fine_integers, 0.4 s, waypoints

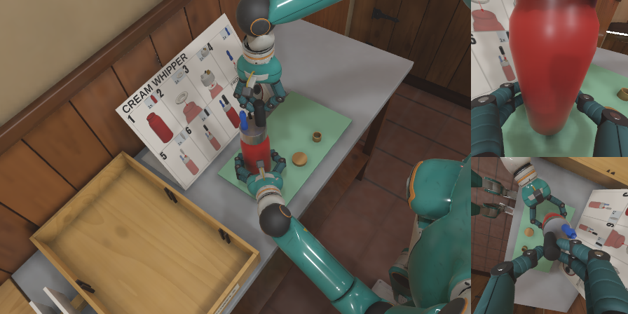R 538 18 274, 4 2 -100, 92 38 4, 17, tips 0 -16 145, 12 19 146, -12 18 146. L 551 38 66, 72 -61 -33, -65 -76 0, 69, tips 0 43 145, 12 -43 146, -12 -44 146. Base. Camera 187 417 892, 42 -35 -84, -77 -63 -12
53826,1831,27447,17389,25917,517,1669,0,-1559,14514,1151,1862,14598,-1152,1778,14612,55088,3791,6609,21386,-7896,15124,6881,0,4262,14519,1151,-4277,14639,-1151,-4382,14621,0,0,0

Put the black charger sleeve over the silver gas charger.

53732,2068,27247,26900,15599,334,185,0,32,13817,1152,497,14117,-1152,662,14248,55098,3798,6627,21389,-7881,15131,5396,0,1106,13759,1151,-1712,14175,-1151,-1793,14150,4,-12,0
